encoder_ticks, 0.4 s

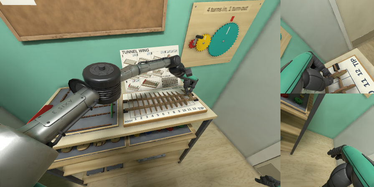R joints 85 111 -125 123 -163 17 -118, 301 -432 711, 0 0 -100, 100 0 0, 96, tips 15 -12 123, 21 106 124, 4 106 125, -13 107 122, -28 104 102. L joints 100 -1 -100 40 126 -49 -29, 640 -124 930, -8 -15 -99, -50 86 -9, 0, tips 15 -38 125, 17 -52 126, 7 -44 65, -10 -42 57, -22 -41 52. Torso joints 219. Base. Head 15 30. Camera 155 24 1279, 74 23 -63, 26 -96 -4
3010,3313,621,3442,192,2240,701,96,15,-12,123,21,106,124,4,106,125,-13,107,122,-28,104,102,3191,2042,905,2500,3479,1491,1717,0,15,-38,125,17,-52,126,7,-44,65,-10,-42,57,-22,-41,52,219,0,0,2048,2224,2394

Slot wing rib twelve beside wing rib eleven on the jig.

3010,3312,621,3441,192,2239,701,96,15,-12,123,21,106,124,4,106,125,-13,107,122,-28,104,102,3191,2016,900,2461,3476,1469,1718,0,17,-50,121,17,-46,123,7,-44,65,-10,-42,57,-21,-40,53,219,0,0,2048,2224,2394
